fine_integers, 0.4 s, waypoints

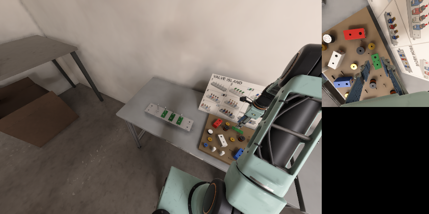R 546 -167 74, 0 0 -100, 96 -29 0, 41. Base. Head 24 50. Camera -10 166 694, 59 26 -77, 40 -92 0
54593,-16693,7441,-25186,-18736,-11,4105,0,0,0,4130,8742

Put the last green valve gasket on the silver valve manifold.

54569,-16719,2201,-25193,-18749,-9,4105,-14,-21,0,4139,8742
